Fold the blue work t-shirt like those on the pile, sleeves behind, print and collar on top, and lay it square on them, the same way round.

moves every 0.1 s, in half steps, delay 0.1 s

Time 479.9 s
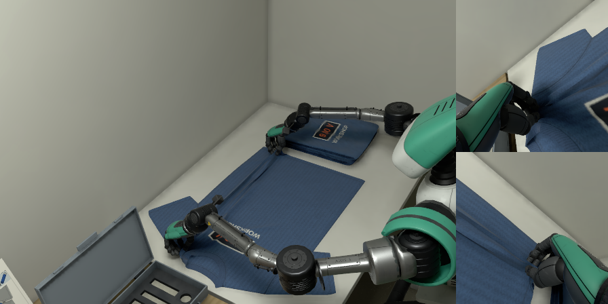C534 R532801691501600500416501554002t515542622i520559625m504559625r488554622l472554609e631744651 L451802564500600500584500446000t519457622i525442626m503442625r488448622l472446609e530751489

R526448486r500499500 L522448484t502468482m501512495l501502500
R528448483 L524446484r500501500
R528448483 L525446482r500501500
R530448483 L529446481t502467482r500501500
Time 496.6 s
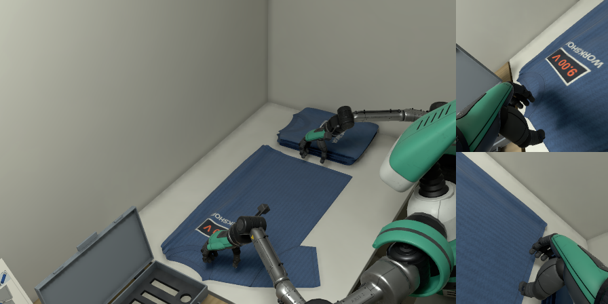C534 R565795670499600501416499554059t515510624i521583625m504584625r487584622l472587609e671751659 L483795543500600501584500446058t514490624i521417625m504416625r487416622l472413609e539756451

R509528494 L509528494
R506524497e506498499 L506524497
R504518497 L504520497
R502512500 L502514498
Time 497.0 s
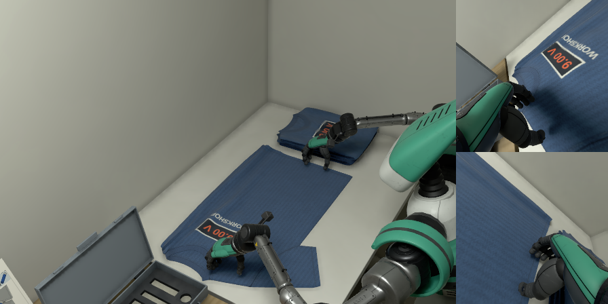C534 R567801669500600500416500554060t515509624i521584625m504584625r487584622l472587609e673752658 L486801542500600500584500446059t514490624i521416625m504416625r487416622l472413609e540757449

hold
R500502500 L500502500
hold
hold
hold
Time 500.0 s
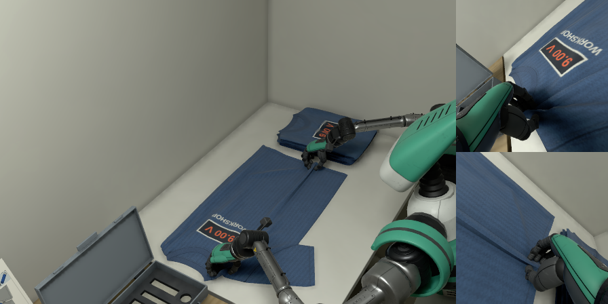C534 R566805670499600500416499554014t517539620i520566624m504571623r487572622l472575609e672752659 L484807543500600501584501446017t516463620i521433624m504429624r488427622l472426609e540758450

R496506503t499486503i500507502m500502502r500501500l500501500 L496506503t499512502i501494501m500498501r499500500l500499500
R495508505t499490502i500505502 L494508503t500508501i501495501r500501500
R495508505t499497501i500501501m500499501r500497500l500498500 L494508503t500502501i500499501m500501501r500503500l500502500
Rt500504500i500499500r500493500l500493500 L494508503t500497500m500499501r500505500l500506500
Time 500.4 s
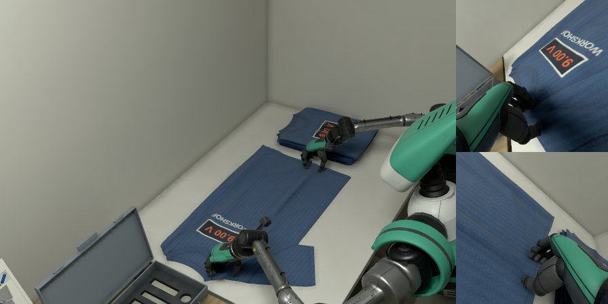C534 R565805670499600500416499554035t515522624i521571625m504572625r487574622l472576609e671752659 L484806543500600501584501446035t515478624i521428625m504427624r487426622l472424609e539758450

R496510503t500511498i500496499m500499499l500493500 Lt501488498i500504500m500501500
R495508505t501517496i500493498m500497499r500495500 L494508503t502478494i500509498m500504499r500503500
R495508505t501518495i500491498m500496499l500498500 Lt503471490i499514496m500507498r500503500l500502500
R496506503t502519494i500489497m500495499l500498500 L496508503i499513497m500507499r500503500l500503500
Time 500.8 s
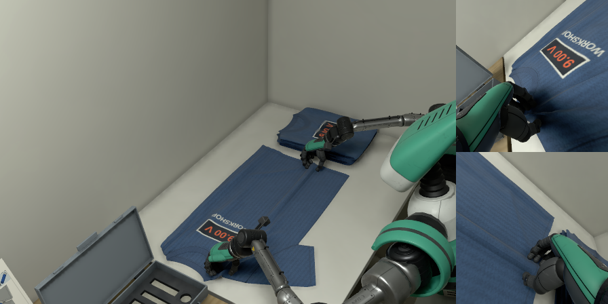C534 R564805670499600500416500554023t515531623i521567625m504570624r487567622l472569609e670752659 L483806544500600501584501446020t516467622i521432625m504430624r487431622l472429609e539759451

R498506502t502516494i500490497m500495499r500498500l500497500 L496506501t501488496i500509498m500505500r500504500l500504500
R496506503t501510497m500496500r500497500l500497500 L496506501t500492497r500504500l500504500
Ri499493499m500496500r500497500l500497500 L496506503t500492498i500508498m500503500r500504500l501504500
R496506503r500497500l500497500 L496508503t500493498r500504500l501504500
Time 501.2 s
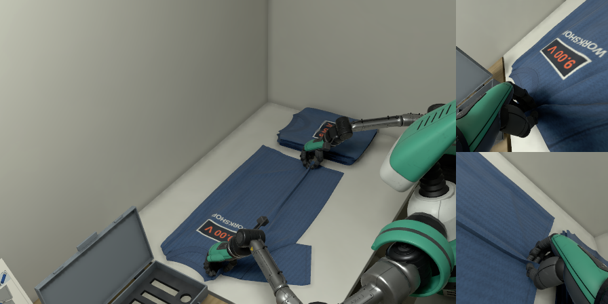C534 R563806671499600500416500554002t517545619i521560623m504563623r487564622l472566609e669752659 L482807544500600501584501446003t517455619i521438624m504437623r487435622l472433609e539759452

R497506505t501509497i499491498m500497500r500497500l500497500 L496508503t500492497m500503500
R495508505t501509497m500497500r500497500l500497500 L494508503i500509498l500502500
R495508505t501512495i500490497m500496499l500497500 L494508503t500488495i500510497m500503499r500502500
R495508505t501513495i500489497m500496499r500498500 L494508503t501483492i499513496m500505498l500501500
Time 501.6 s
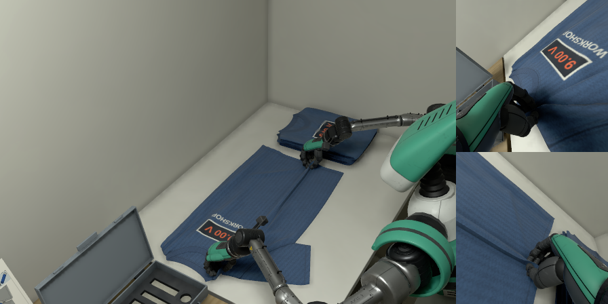C534 R563805671499600500416499554001t516545620i520560624m504561624r487560622l472562609e669752659 L482807545500600501584501446002t517456620i521439624m504439624r487439622l473437609e538759452

R495508505t502516492i500487495m500495498 L494508503t501479490i499515495m500506498r500502500l500501500
R495508505t502520490i500485495m500493498r500498500l501499500 L494508503t502477488i499517494m501507498l500501500
Rt503522488i499483493l501499500 L494510503t502476487i500518493r500502500l500502500
R496508503t503524487i499482493m501492497l500499500 Li500520493m500508497
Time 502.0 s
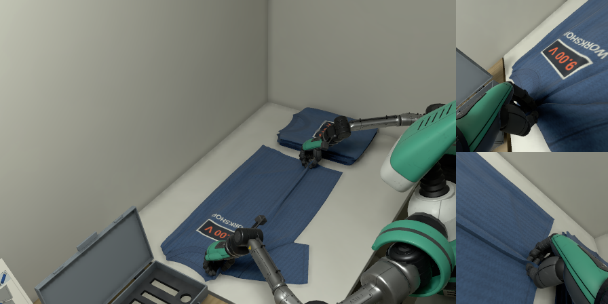C534 R562805672499600500416499554000t517545620i521559624m504561624r488558622l472560609e668752659 L481806545500600501584501446001t517455620i520438625m504440624r487441622l473439609e538759453

R496508503t503525486i499481492m501492496r500499500l500498500 L496508501t502475487m500508497r500502500l500502500
Rr500499500 Lt502475486
Rt503525486m500491496r500499500 L498510502t502474486i498521492m501509497r500502500l500502500
Lt502474485
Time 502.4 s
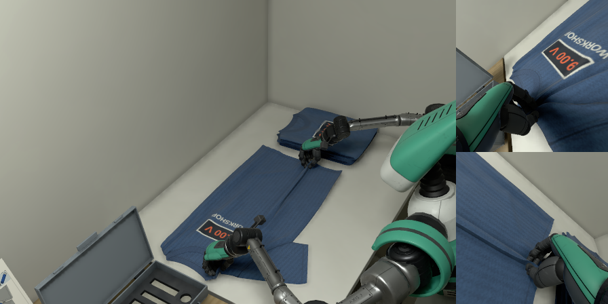C534 R562805672499600500416499554000t517545620i521559625m504560624r488557622l473558609e668752659 L480806545500600501584501446000t518455621i522439625m504440624r487442622l473441609e538759453

R498508502r500499500 Lt502473485m500509496r501502499
L500508500i499522491l500501500
Rt503526486 Lm500509496
Ri499480492 Lr500502500
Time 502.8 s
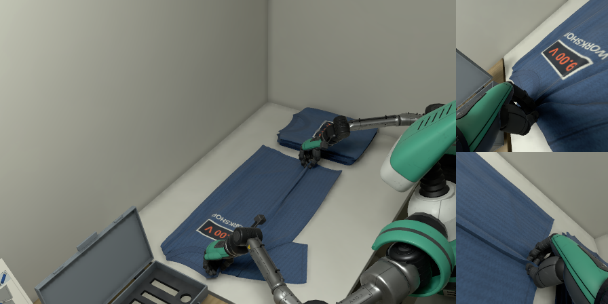C534 R561805672499600500416499554000t517545620i521559625m504560624r488556622l473558609e668752659 L480806546500600501584501446000t517455621i519438625m504441625r488444621l473443609e537759454

Rl500499500
Rm501490497r500499500
Ri497479491l500499500
Rt502525485r500499500l500499500 Lt503473485
Ri499478491r500499500l500499500
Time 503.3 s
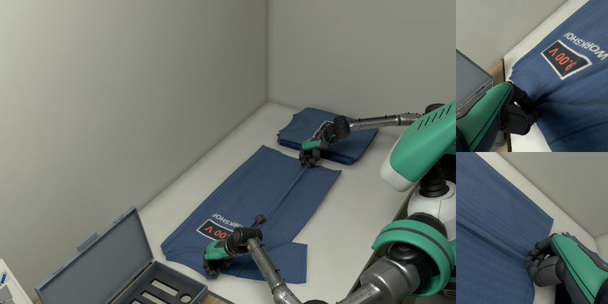C534 R561805672499600500416499554000t517547620i521560625m504556623r488555622l473557609e668752659 L480806546500600501584501446000t517455621i518438625m504441625r488445622l473443609e537759454

Ll500501500
Rt504526485m500494497 Li502523491
Ri498477491l500499500
Rr500499500
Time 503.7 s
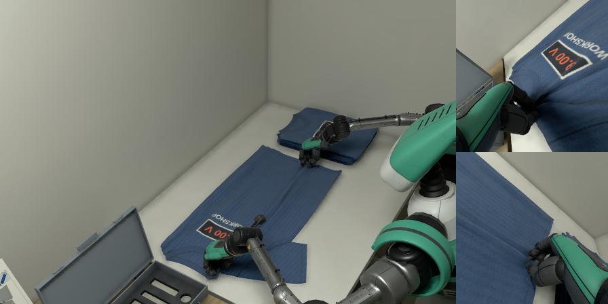C534 R561805672499600500416499554000t518547620i523560625m504555623r488554622l472556609e668752659 L480806546500600501584501446000t517454621i520438626m504441625r488445622l472444609e537759453

L500510500t501472484m501510496
Rm501494497 Lt501472484
hold
L500510502498500498500
hold
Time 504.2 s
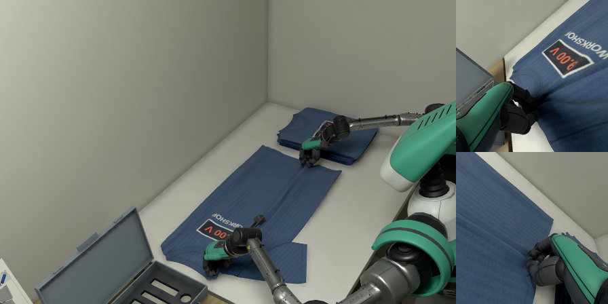C534 R561805672499600500416499554000t517548620i523560626m504554623r488553622l472555609e668752659 L480806545500600501584501446000t520455621i524439626m505442625r488445622l472444609e537759453

R498506502 L500506502
R497500505500500500500 L496500503498500500500
R493490507502500502500 L493490505500500502500
R489478510505500503500l500499500 L489478506501498504500
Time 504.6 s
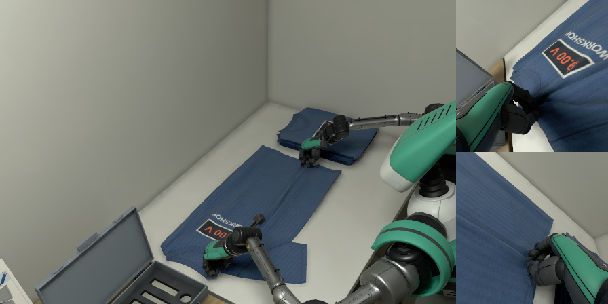C534 R561805673499600500416499554000t518548620i523560626m504554623r488553622l472555609e667752659 L480806546499600500584501446000t520455621i524439626m505442625r488445622l472444609e537759454

R486466512505500505500 L485466506503498506500
R482460515505500505500 L479458509503500508500
R477458518505500507500 L474456512503500508500
R469456521506500509500 L468454515506500509500
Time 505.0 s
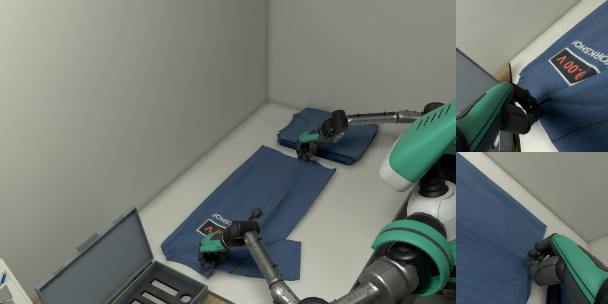C534 R558798676495600504416494553000t518548620i523560626m504554623r488553622l472554609e666751659 L476799547495600502584505447000t520455621i524438626m505442625r488445622l472444609e536759455

R465456524506500511500 L466454517508500511500
R464454526508500513500 L463452520508500511500r500501500
R464454526508500513500 L461452522506500511500
R464456526508500511500 L459454523506500511500
